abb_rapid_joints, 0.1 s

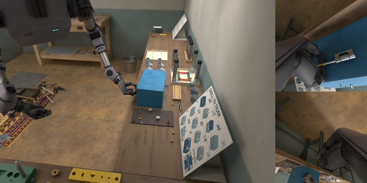R joints -56 2 122 59 -65 99, 93 -84 929, 43 90 -4, -26 8 -96, 0, tips 9 45 121, 20 47 125, 5 43 69, -12 41 60, -27 38 55. L joints -51 26 88 -93 -27 -18, 184 482 907, 74 67 0, -20 22 95, 1, tips 15 -35 108, 22 -56 109, 5 -45 63, -12 -43 56, -28 -40 50. Torso joints 637. Base. Camera 1065 -195 1623, -66 51 -55, 61 79 0
T_ROB_R: MoveAbsJ [-55.6,1.8,122.2,59.2,-64.9,98.7], vmax, fine, tool0;
T_ROB_R: g_MoveTo 0.0;
T_ROB_R: Set_thumb [8.9,45.4,121.5];
T_ROB_R: Set_index [20.4,47.3,124.6];
T_ROB_R: Set_middle [5.0,43.5,68.6];
T_ROB_R: Set_ring [-11.5,41.2,60.2];
T_ROB_R: Set_little [-27.3,38.4,55.2];
T_ROB_L: MoveAbsJ [-50.8,26.3,87.8,-93.4,-26.7,-18.0], vmax, fine, tool0;
T_ROB_L: g_MoveTo 0.5;
T_ROB_L: Set_thumb [14.9,-34.8,107.9];
T_ROB_L: Set_index [21.7,-55.8,109.4];
T_ROB_L: Set_middle [5.0,-44.9,63.0];
T_ROB_L: Set_ring [-11.8,-42.9,55.5];
T_ROB_L: Set_little [-27.7,-40.0,50.4];
Set_torso [637.0];
Set_base [0.0,0.0,0.0];

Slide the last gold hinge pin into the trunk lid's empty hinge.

T_ROB_R: MoveAbsJ [-55.6,1.7,122.2,59.1,-64.9,98.7], vmax, fine, tool0;
T_ROB_R: Set_thumb [10.6,46.4,121.4];
T_ROB_R: Set_index [20.3,47.1,124.8];
T_ROB_R: Set_middle [5.0,43.5,69.3];
T_ROB_R: Set_ring [-11.5,41.3,60.1];
T_ROB_R: Set_little [-27.3,38.4,55.1];
T_ROB_L: MoveAbsJ [-51.5,27.5,87.3,-94.3,-27.0,-15.7], vmax, fine, tool0;
T_ROB_L: g_MoveTo 0.0;
T_ROB_L: Set_thumb [15.8,-39.6,106.0];
T_ROB_L: Set_index [21.7,-50.9,106.8];
T_ROB_L: Set_ring [-11.6,-42.1,56.3];
T_ROB_L: Set_little [-27.5,-40.0,50.4];
